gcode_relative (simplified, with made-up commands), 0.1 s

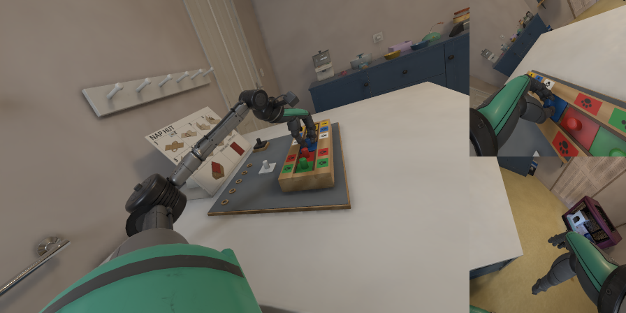R 475 -43 259, 0 0 -100, 100 0 0, 96, tips 15 -12 123, 21 106 124, 4 106 125, -13 107 122, -28 104 102. L 545 584 68, 11 4 -99, -96 -24 -12, 10, tips 15 -33 124, 24 -57 125, 7 -58 125, -10 -42 56, -22 -42 51. Base. Head 72 11. Camera 217 89 291, 20 93 -30, 87 -31 -38

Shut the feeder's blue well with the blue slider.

T2 G91 G1 X4.6 Y6.1 Z0.2 A0.0 B0.0 C0.0 S0.0
